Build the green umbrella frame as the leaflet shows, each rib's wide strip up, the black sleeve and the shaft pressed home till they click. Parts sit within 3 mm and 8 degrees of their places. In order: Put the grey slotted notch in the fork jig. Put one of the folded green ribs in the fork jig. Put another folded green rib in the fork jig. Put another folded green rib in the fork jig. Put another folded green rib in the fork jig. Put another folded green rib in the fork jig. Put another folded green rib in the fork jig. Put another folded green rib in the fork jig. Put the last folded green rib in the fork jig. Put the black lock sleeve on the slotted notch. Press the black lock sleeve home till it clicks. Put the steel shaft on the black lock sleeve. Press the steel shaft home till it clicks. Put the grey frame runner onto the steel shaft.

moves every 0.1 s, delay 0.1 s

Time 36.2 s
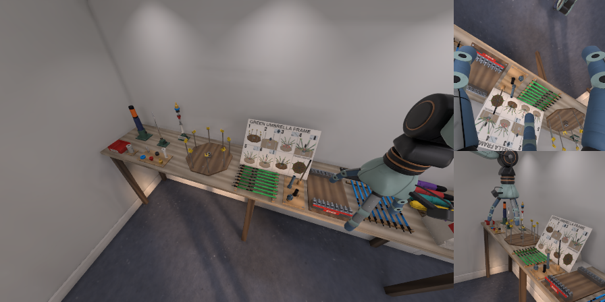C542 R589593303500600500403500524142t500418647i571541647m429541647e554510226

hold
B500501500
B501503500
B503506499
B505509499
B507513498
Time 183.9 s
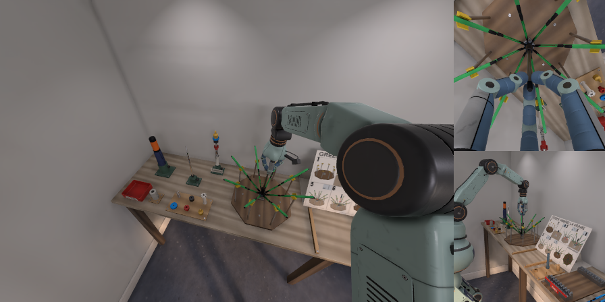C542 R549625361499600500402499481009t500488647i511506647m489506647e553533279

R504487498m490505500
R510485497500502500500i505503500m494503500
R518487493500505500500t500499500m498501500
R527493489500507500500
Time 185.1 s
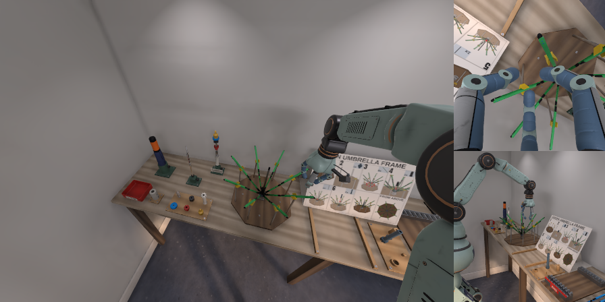C542 R593627343499600500402498520033t500475647i521512647m478512647e569526268

R553514478499514499500
R555515478500514499500
R554514478500514499500
R554515478500514499500
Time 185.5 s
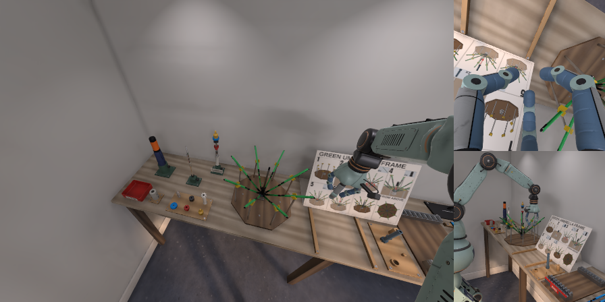C542 R616633333499600500408499540033t500475647i521512647m478512647e579529268

R553514479500513499500
R555515477500514500500
R554514478500514500500
R553514478500514499500
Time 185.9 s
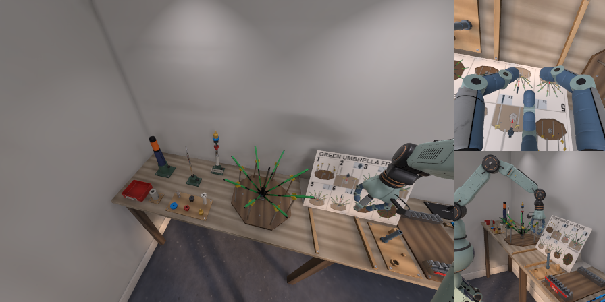C542 R640639323499600501419499558033t500475647i521512647m478512647e591534268

R553515478499514499500
R551515479499513499500
R547516481500512499500
R540516484500510499500
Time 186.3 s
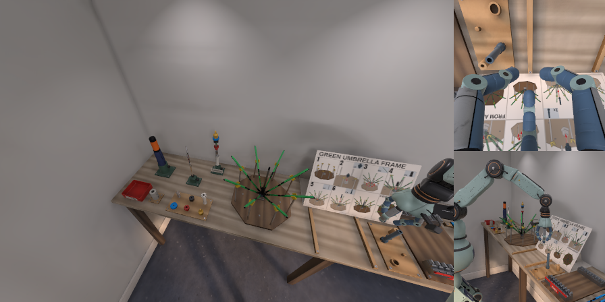C542 R662646314499600500432499574033t500475647i521512647m478512647e604542267

R530516488500508499500
R520514492500505499500
R510510496500503499500
R504507499
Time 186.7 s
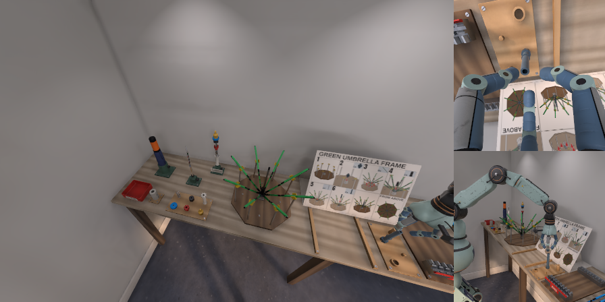C542 R674652309499600500440500580033t500475647i521512647m478512647e611549267

R500504500
hold
hold
hold
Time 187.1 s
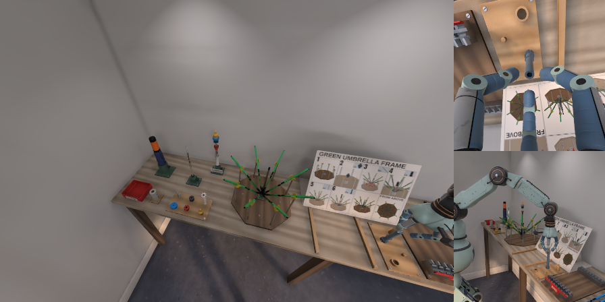C542 R675654309500600500441500581033t500475647i521512647m478512647e611549267

R500502500
R500505500
R500510501
R500514501
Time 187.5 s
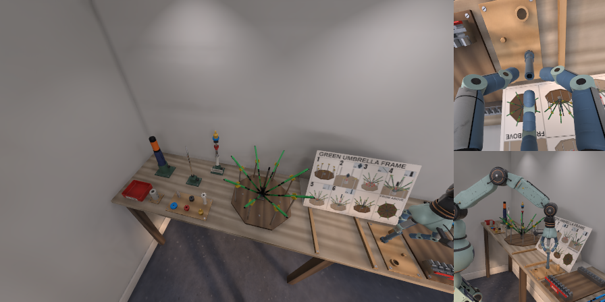C542 R675656309500600500441500581033t500475647i521512647m478512647e612550267

R500517500
R500517500
R500513500
R500507500
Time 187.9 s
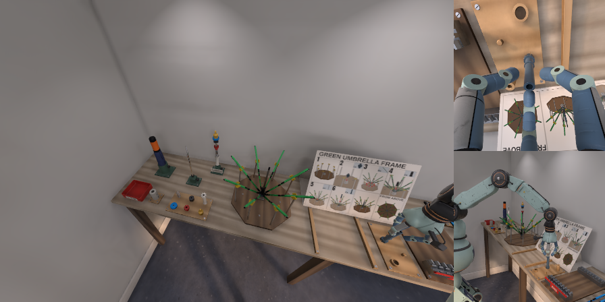C542 R675663309500600500441500581033t500475647i521512647m478512647e613553269

R500504500
hold
hold
hold
Rt500513500i489493500m511494500
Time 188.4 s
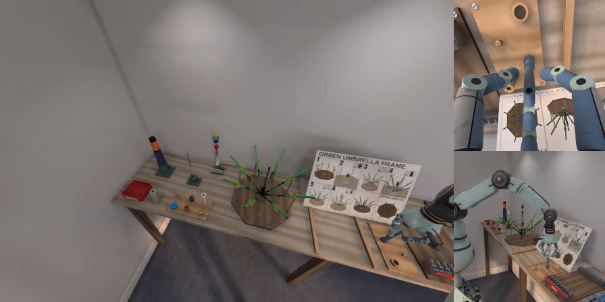C542 R675664309500600500441500581033t500475647i521512647m478512647e614554269

hold
hold
hold
Rt500503499i495498499m505497499
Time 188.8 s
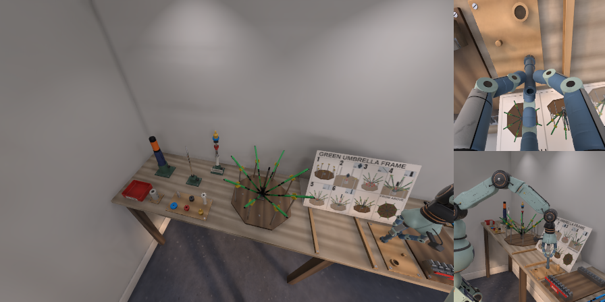C542 R675664309500600500441500581012t500487648i513507648m487507648e614554269

Rt500504498i493497498m508496498
Rt500506497i491497497m510494497
R500500500t500507496i489496495m511493495
Rt500508495i487496493m513493493
Ri486495492m514492491
hold
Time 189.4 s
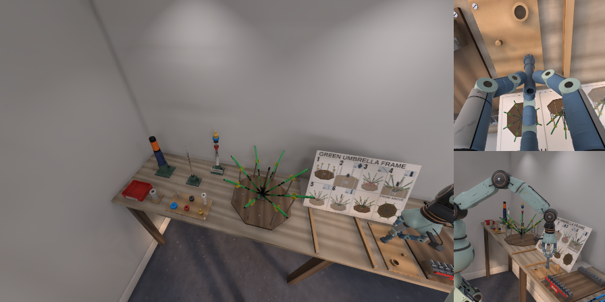C542 R675663309500600500441500581010t500487647i511507647m488507648e614554269

hold
R500497500t500501500i498498499m504498498
R500494500t500504498i494495497m509496496
R500488500t500508496i489493494m513494493
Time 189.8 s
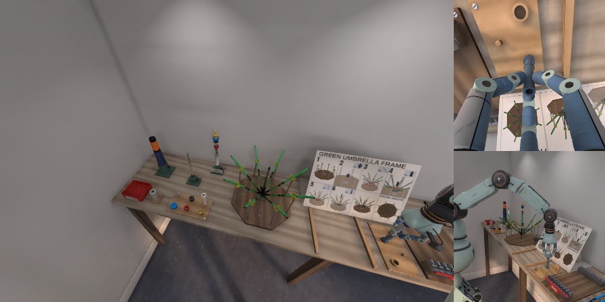C542 R675663309500600500441500581011t500486647i512507647m488506648e613553268

R499483500t500510496i487493493m514493493
R496478501500499500500t500509496i487494493
R492475503500497500500
R482473507500493500500
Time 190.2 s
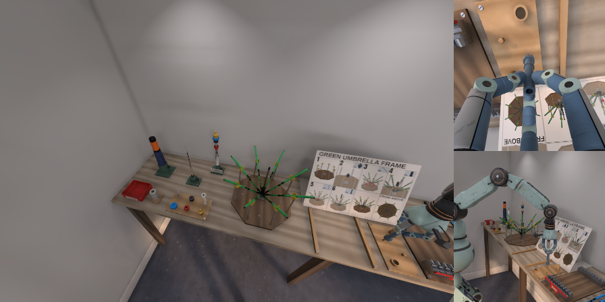C542 R673655309500600500440500580010t500487647i511506647m488506648e610548267

R472473511500490500500
R462473516500487500500
R454474519500484500500
R449474521499481501500
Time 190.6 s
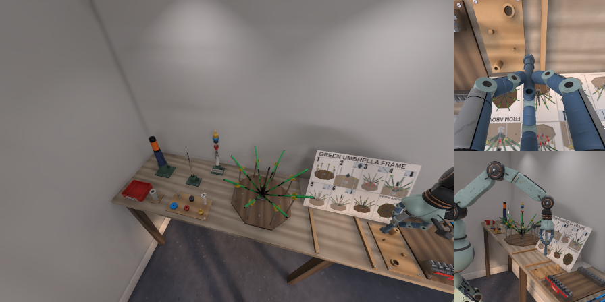C542 R660643315501600500427500569010t500487647i511506647m488506648e598537266

R447475522499480501500t500509495i486494492m514492492
R444475523500480501500t500511495i485493492m515491491
R444475523500481501500t500512494i484492491m517490490
R445475522500481500500i483491490m518490489
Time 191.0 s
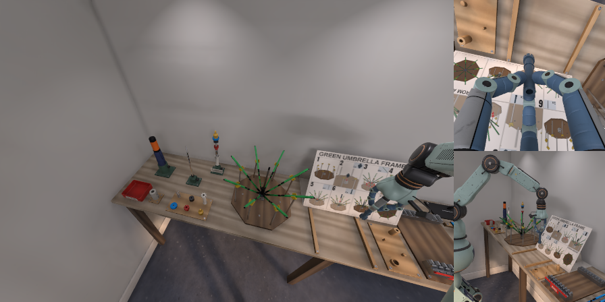C542 R636632325500600500411500545010t500487647i511507647m488506648e584529266

R445475522500480500500
R446475522500480501500t500511494i485492491m516491490
R445474523500480501500t500512494i484492490m518490489
R446475523500481501500t500511494i485493491m516491490
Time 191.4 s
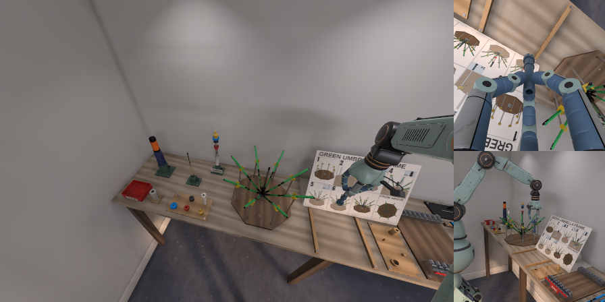C542 R612621335501600500401501516009t500487646i510506647m488506648e572524264

R445475523500481501500t500512494i484492490m518490489
R446476522500481501500
R445475522500480501500
R444475523500480501500
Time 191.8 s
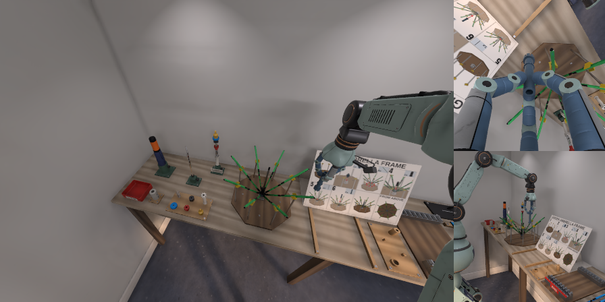C542 R589610344501600500401501487009t500487646i510507647m488506648e564523264

R444475523500480501500
R447476522500481501500
R448477522500481501500
R454484519500483500500
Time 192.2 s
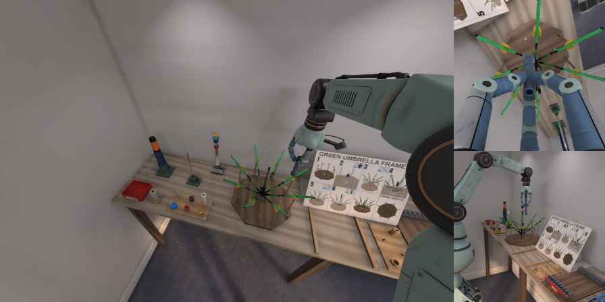C542 R565599354501600500409501459009t500487646i510507647m488506648e557525269

R461491516500486500500
R472498512500490501500t500510495i486493492m515491491
R482503508500494501500t500508496i488494494m513492493
R491505504500497501500
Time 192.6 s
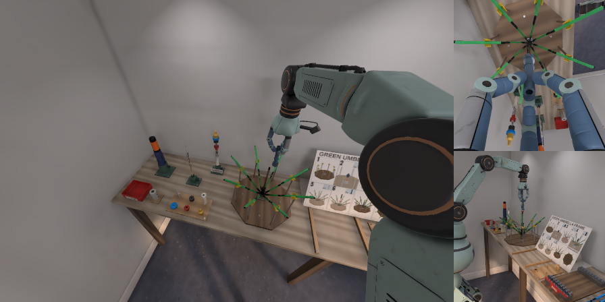C542 R550596360501600500418500442009t500487646i510507647m488506648e553529274

R498505501
R500504500
Rm514493492
hold
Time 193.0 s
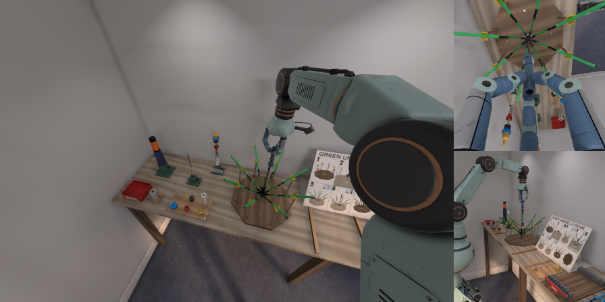C542 R548598361500600500419500441010t500487646i510507647m488506648e552529275

hold
R501502500500498501500
R502504500500497502500
R502506500500496503500
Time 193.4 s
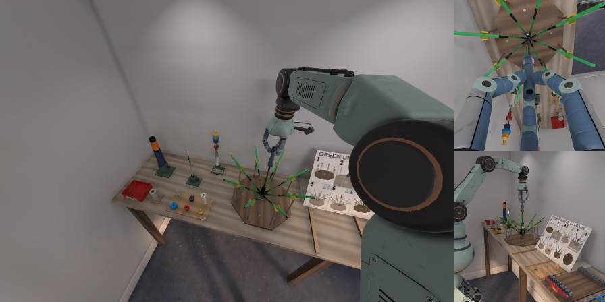C542 R548598361499600500420499439010t500487646i511507647m488506648e553529275

R501508500500496503500
R500511500500497502500
R500515500
R500523500
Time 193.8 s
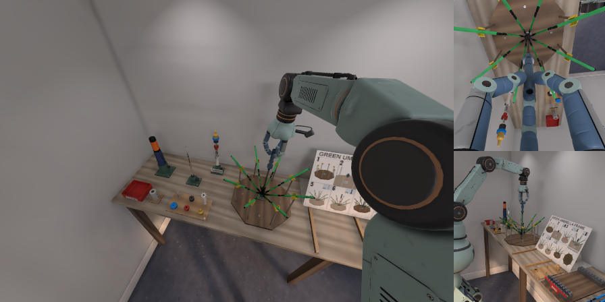C542 R548602361496600500423496436010t500487646i511507647m488506648e554529275

R500530500
R501534500
R501535500
R500536499
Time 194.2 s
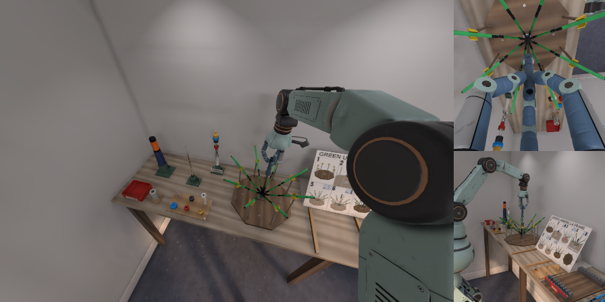C542 R549616361496600499423496436010t500487646i511507647m488506648e554532278

R500536500
R500535500
R501534500
R501527500
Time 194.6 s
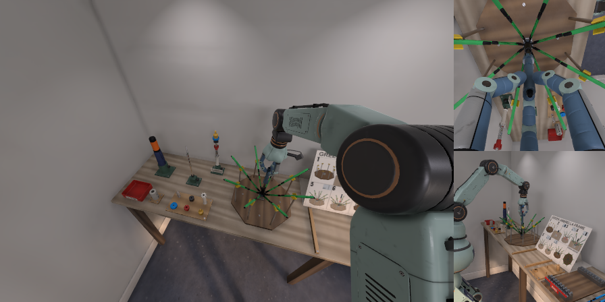C542 R549631361496600499424496436010t500487646i511507647m488506648e554535282

R500520500
R500513499
R500507500
R500503500
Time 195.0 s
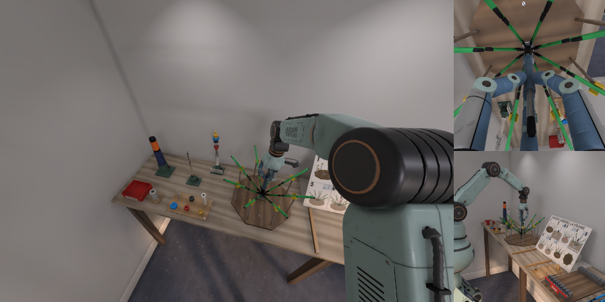C542 R549639361496600499424496436010t500487646i511507647m488506648e554537284

hold
hold
Rt500507497i491495495m510495495
Rt500502499i497498498m504498498
R500499500t500499500i501501500m499500500
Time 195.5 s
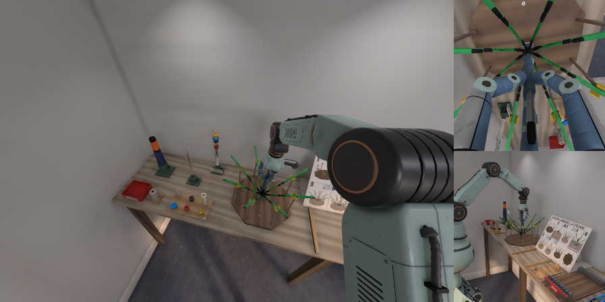C542 R549640361496600499424496436010t500487647i511507647m488506648e554537284

Rt500497500i503502500m497501500
Rt500495500i504503500m496502500
Rt500483499i514508499m485509498
Rt500483500i516508500m485510499
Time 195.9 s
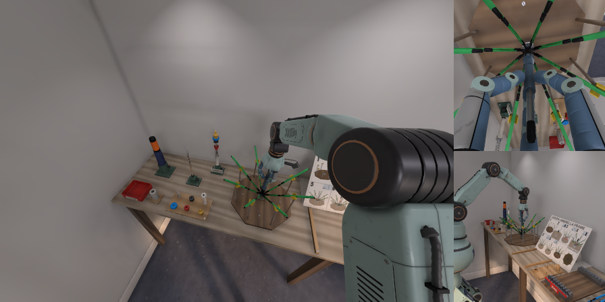C542 R549639361496600500424496436019t500482647i514509647m484508648e554537284

Rt500488500i512506500m489508499
Ri506503500
Rm499501500
hold
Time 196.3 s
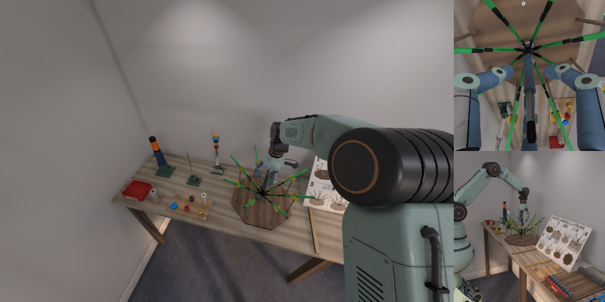C542 R549639361496600500424496436049t500467647i528516647m472517647e554537284

R500495500
R500489500
R500482500
R500476500
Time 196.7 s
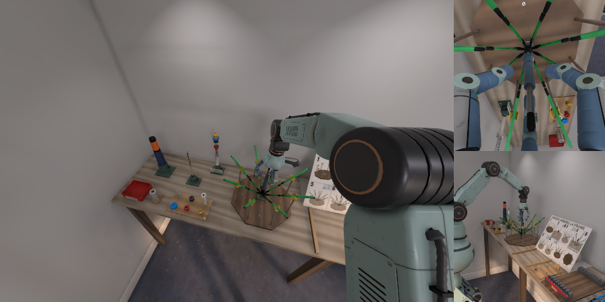C542 R549635361496600500423496436050t500467647i528516647m472517647e554536283

R500470500
R500466500
R502464499
R505464497
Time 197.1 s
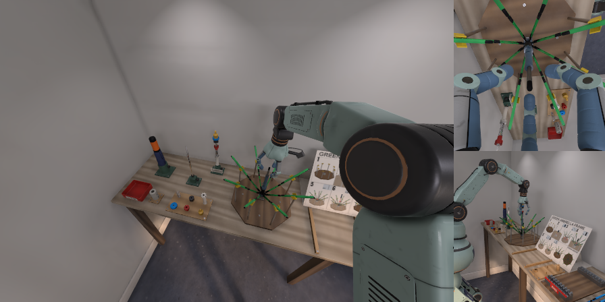C542 R549621361496600500423497436050t500467647i528516647m472517647e554532278

R512467492
R519473487
R527481481
R535487476
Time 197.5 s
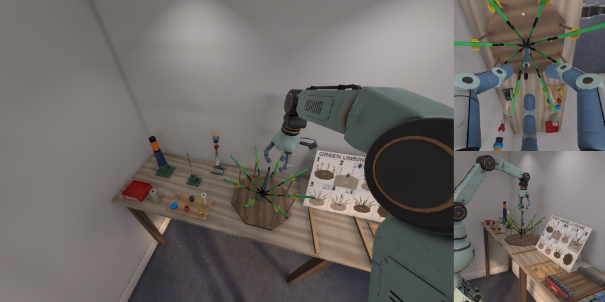C542 R557609355496600500423497436050t500467647i528516647m472517647e557526271

R542491471
R544495470
R543496470500500500500
R541496471
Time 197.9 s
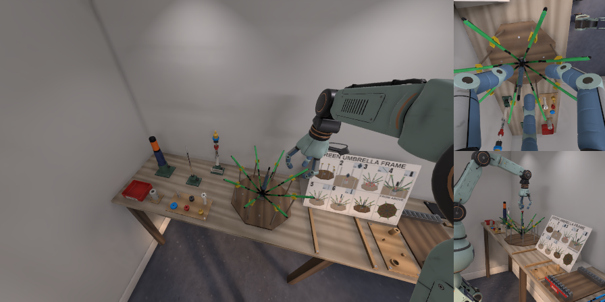C542 R576606343495600500423496436050t500467647i528516647m472517647e562520260

R536497475
R528498480
R519498487
R512499492
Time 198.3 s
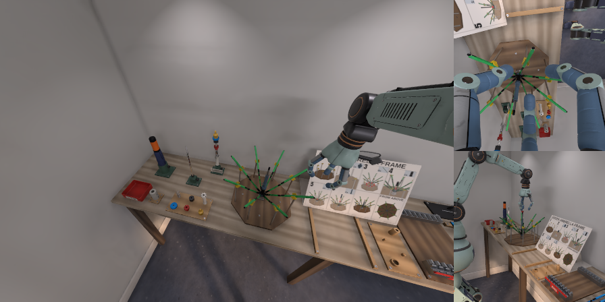C542 R588605334495600500424496436050t500467647i528516647m472517647e564518254

R506500496
hold
hold
hold
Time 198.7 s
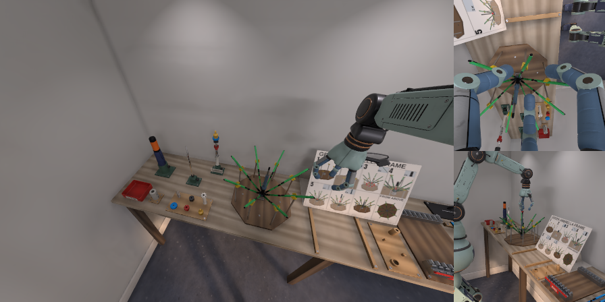C542 R590605332495600500423496436050t500467647i528516647m472517647e564518254

hold
hold
hold
hold
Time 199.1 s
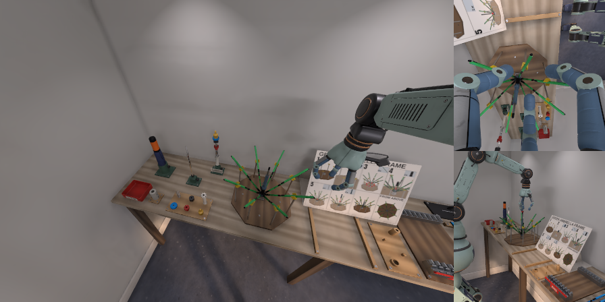C542 R590605332495600500423496436050t500467647i528516647m472517647e564518254

hold
hold
hold
hold
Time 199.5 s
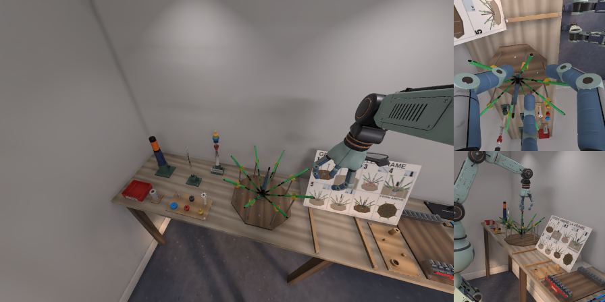C542 R590605332496600500423496436050t500467647i528516647m472517647e564518254

done
